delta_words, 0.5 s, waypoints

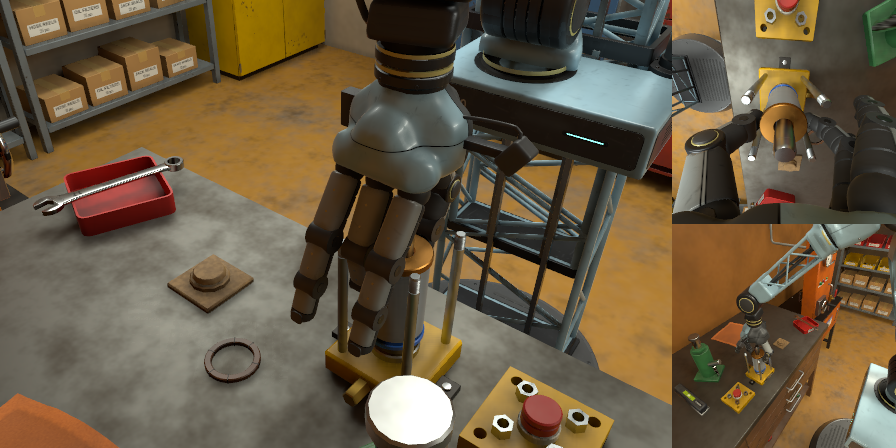R 58 361 446, 0 100 -2, -62 -2 -79, 49, tips 0 -38 175, 30 99 175, 0 34 178, -30 99 175. Base. Camera 1398, 0 58 81, 100 0 0

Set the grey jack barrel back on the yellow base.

R left 1 down 4 close 15t500534488i500497500m500450477r500495502 B500500500
